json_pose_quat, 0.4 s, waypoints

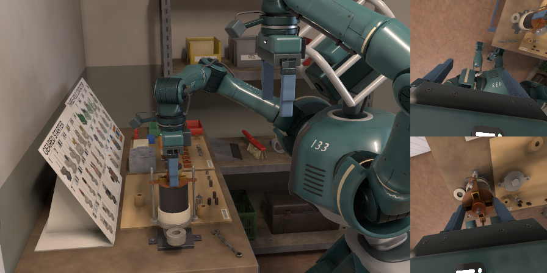R 440 -57 180, 0 0 -100, -2 -100 0, 63. L 263 187 417, 0 0 -100, 0 -100 0, 110. Base. Camera 502 987 625, -13 -94 -32, -99 14 -1
{"right": {"position": [0.440, -0.057, 0.180], "rotation": [0.002, 1.000, -0.008, 0.001], "gripper": 0.063}, "left": {"position": [0.263, 0.187, 0.417], "rotation": [0.002, 1.000, 0.000, 0.000], "gripper": 0.110}, "base": [0.000, 0.000, 0.000]}

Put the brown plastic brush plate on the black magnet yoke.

{"right": {"position": [0.440, -0.057, 0.179], "gripper": 0.078}, "left": {"position": [0.263, 0.188, 0.418], "rotation": [0.000, 1.000, 0.000, 0.000]}, "base": [-0.001, 0.000, 0.000]}
